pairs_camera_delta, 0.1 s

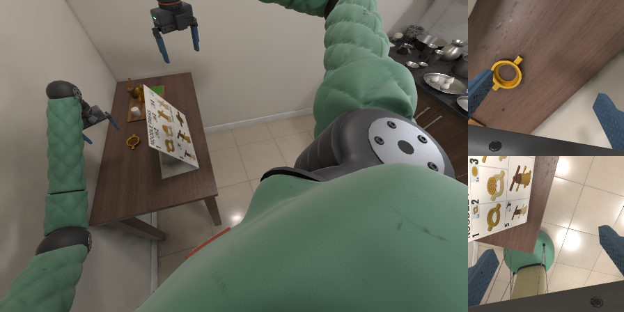R -177 -353 573, 0 55 83, 73 -57 38, 110. L -588 -99 756, -1 55 83, -73 57 -38, 110. Base. Head -43 56. Camera 784, 0 -55 -83

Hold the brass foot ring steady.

R: position x=+0 y=+0 z=+0 | L: position x=+0 y=+0 z=+0 | base forward=-4 left=-28 turn_left=+2.7
